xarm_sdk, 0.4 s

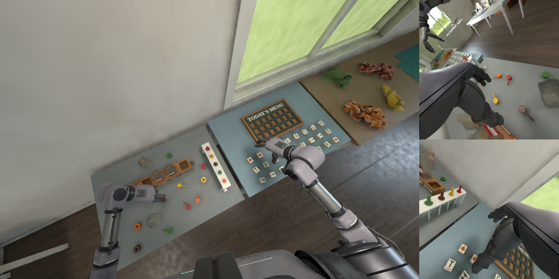R 350 -330 1092, 0 0 -100, 91 42 0, 96, tips 15 -12 123, 26 105 124, 5 106 125, -16 106 122, -40 102 103. L 262 279 993, 1 1 -100, 25 97 1, 80, tips 15 1 124, 25 -94 126, 5 -95 126, -11 -40 66, -27 -38 59. Base. Camera 215 -11 1789, 35 -7 -93, -20 -98 0
right.set_servo_cartesian([350.2, -330.2, 1091.7, -180.0, -0.1, 115.0])
right.set_gripper_position(850)
right.move_thumb(15.0, -12.1, 123.1)
right.move_index(25.9, 105.5, 124.4)
right.move_middle(5.0, 106.4, 125.3)
right.move_ring(-16.1, 106.2, 121.7)
right.move_little(-39.7, 102.0, 103.2)
left.set_servo_cartesian([262.1, 279.1, 992.8, 179.4, 0.6, 165.3])
left.set_gripper_position(707)
left.move_thumb(15.0, 0.8, 124.4)
left.move_index(24.8, -93.8, 125.5)
left.move_middle(5.0, -94.5, 125.6)
left.move_ring(-11.3, -40.2, 66.3)
left.move_little(-27.1, -37.9, 59.5)
base.move(0.0, 0.0, 0.0)

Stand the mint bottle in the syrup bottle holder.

right.set_servo_cartesian([350.3, -330.0, 1091.6, -180.0, 0.0, 114.9])
right.move_thumb(15.0, -12.0, 123.1)
right.move_index(25.9, 105.4, 124.4)
right.move_ring(-16.1, 106.2, 121.8)
left.set_servo_cartesian([154.3, 330.0, 973.2, 179.9, -0.1, 144.9])
left.set_gripper_position(713)
left.move_thumb(14.8, 1.3, 124.3)
left.move_index(25.0, -93.9, 125.5)
left.move_middle(5.0, -94.7, 125.6)
left.move_ring(-11.4, -40.2, 66.4)
left.move_little(-27.4, -37.9, 59.6)
base.move(-0.2, 0.2, 0.0)
